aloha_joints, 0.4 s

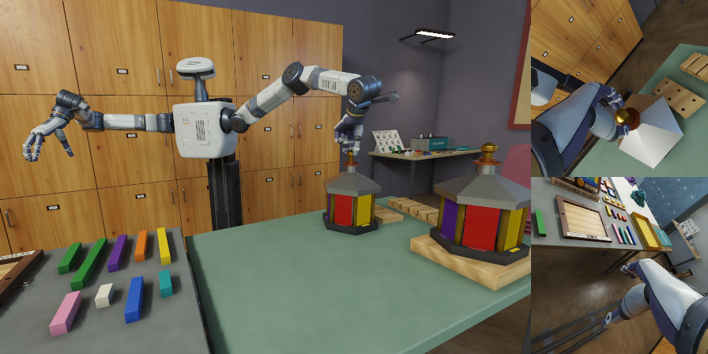R joints 94 57 -80 104 69 -77 47, 601 -270 283, 0 0 -100, 100 0 0, 96, tips 15 -12 123, 21 106 124, 4 106 125, -13 107 122, -28 104 102. L joints -27 121 -26 51 135 -107 156, 259 731 261, 0 0 -100, 91 41 0, 36, tips 15 -21 124, 24 -72 125, 7 -73 125, -10 -40 66, -21 -39 60. Torso joints 648. Base. Camera 1164 759 368, -91 -35 -21, -35 94 -4
[-0.468, 2.119, -0.462, 0.893, 2.355, -1.875, 2.721, 0.38, 0.015, -0.021, 0.124, 0.024, -0.072, 0.125, 0.007, -0.073, 0.125, -0.010, -0.040, 0.066, -0.021, -0.039, 0.060, 1.647, 1.000, -1.403, 1.808, 1.198, -1.339, 0.826, 1.00, 0.015, -0.012, 0.123, 0.021, 0.106, 0.124, 0.004, 0.106, 0.125, -0.013, 0.107, 0.122, -0.028, 0.104, 0.102, 0.648, 0.000, 0.000, 0.000]

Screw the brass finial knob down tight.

[-0.453, 2.118, -0.468, 0.900, 2.355, -1.871, 2.719, 0.28, 0.015, -0.026, 0.124, 0.024, -0.068, 0.125, 0.007, -0.068, 0.125, -0.010, -0.040, 0.065, -0.021, -0.039, 0.060, 1.647, 1.001, -1.403, 1.808, 1.198, -1.339, 0.826, 1.00, 0.015, -0.012, 0.123, 0.021, 0.106, 0.124, 0.004, 0.106, 0.125, -0.013, 0.107, 0.122, -0.028, 0.104, 0.102, 0.648, 0.000, 0.000, 0.000]
